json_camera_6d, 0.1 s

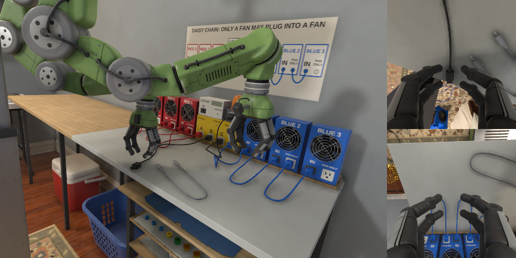R 150 53 599, -3 95 32, -75 -24 62, 34, tips 19 -25 146, 18 25 146, -18 25 146, -18 -25 146. L -181 79 775, -11 97 19, 94 17 -31, 34, tips 18 25 147, 18 -25 147, -18 -25 147, -18 25 146. Base. Camera 344, 9 -96 -26
{"right": {"position": [0.150, 0.053, 0.599], "rotation": [-0.659, 0.222, -0.718, -0.751, -0.238, 0.616], "gripper": 0.034, "thumb": [0.019, -0.025, 0.146], "index": [0.018, 0.025, 0.146], "middle": [-0.018, 0.025, 0.146], "ring": [-0.018, -0.025, 0.146]}, "left": {"position": [-0.181, 0.079, 0.775], "rotation": [0.333, -0.147, 0.931, 0.936, 0.170, -0.308], "gripper": 0.034, "thumb": [0.018, 0.025, 0.147], "index": [0.018, -0.025, 0.147], "middle": [-0.018, -0.025, 0.147], "ring": [-0.018, 0.025, 0.146]}, "base": [0.000, 0.000, 0.000]}

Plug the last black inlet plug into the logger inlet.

{"right": {"position": [0.149, 0.052, 0.600], "rotation": [-0.659, 0.222, -0.718, -0.751, -0.238, 0.616], "gripper": 0.034, "thumb": [0.019, -0.025, 0.147], "index": [0.018, 0.025, 0.146], "middle": [-0.018, 0.026, 0.146], "ring": [-0.018, -0.025, 0.146]}, "left": {"position": [-0.181, 0.079, 0.776], "rotation": [0.333, -0.147, 0.932, 0.936, 0.170, -0.307], "gripper": 0.034, "thumb": [0.018, 0.025, 0.147], "index": [0.018, -0.025, 0.147], "middle": [-0.018, -0.026, 0.147], "ring": [-0.018, 0.026, 0.146]}, "base": [0.000, 0.000, 0.000]}
